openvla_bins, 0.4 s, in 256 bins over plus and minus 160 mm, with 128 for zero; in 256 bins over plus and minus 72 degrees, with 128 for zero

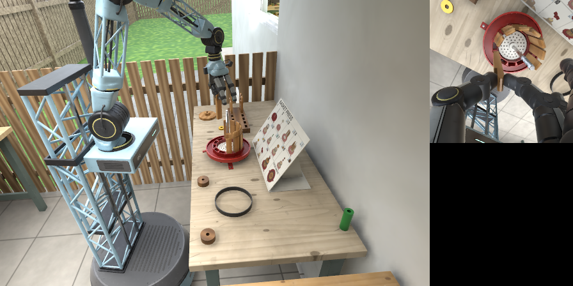R 18 -243 1310, 11 87 49, 54 36 -76, 3, tips 0 -16 175, 30 94 176, 0 10 178, -30 95 176. Base. Camera 829, -6 -84 -54

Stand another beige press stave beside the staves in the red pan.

128 135 132 128 128 128 0 128 128 128 128 128 128 128 128 128 128 128 128 128 128 128
